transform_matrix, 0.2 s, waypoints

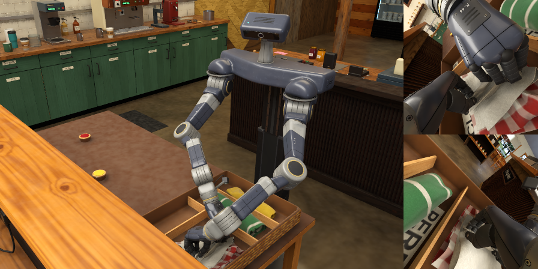R 505 205 39, 12 0 -99, 4 100 1, 0, tips 15 41 123, 19 56 125, 3 55 125, -13 52 122, -28 52 109. L 620 207 38, 12 -2 -99, 3 100 -1, 0, tips 15 -40 124, 16 -55 126, 4 -53 126, -13 -47 122, -27 -49 109. Base. Camera 1279 889 964, -63 -64 -44, -72 70 0
right matrix: -0.992 0.036 0.123 0.505 0.036 0.999 0.003 0.205 -0.123 0.008 -0.992 0.039; gripper: 0.000; thumb: 0.015 0.041 0.123; index: 0.019 0.056 0.125; middle: 0.003 0.055 0.125; ring: -0.013 0.052 0.122; little: -0.028 0.052 0.109
left matrix: -0.992 0.033 0.123 0.620 0.031 0.999 -0.018 0.207 -0.124 -0.014 -0.992 0.038; gripper: 0.000; thumb: 0.015 -0.040 0.124; index: 0.016 -0.055 0.126; middle: 0.004 -0.053 0.126; ring: -0.013 -0.047 0.122; little: -0.027 -0.049 0.109
base: 0.000 0.000 0.000

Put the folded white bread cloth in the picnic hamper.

right matrix: -0.994 0.036 0.103 0.505 0.036 0.999 0.002 0.206 -0.103 0.006 -0.995 0.037; thumb: 0.017 0.055 0.117; index: 0.020 0.049 0.122; middle: 0.004 0.055 0.123; ring: -0.013 0.056 0.122; little: -0.029 0.058 0.110
left matrix: -0.993 0.033 0.111 0.620 0.032 0.999 -0.016 0.209 -0.111 -0.012 -0.994 0.035; thumb: 0.017 -0.056 0.117; index: 0.020 -0.045 0.122; middle: 0.004 -0.051 0.124; ring: -0.014 -0.054 0.123; little: -0.029 -0.056 0.110
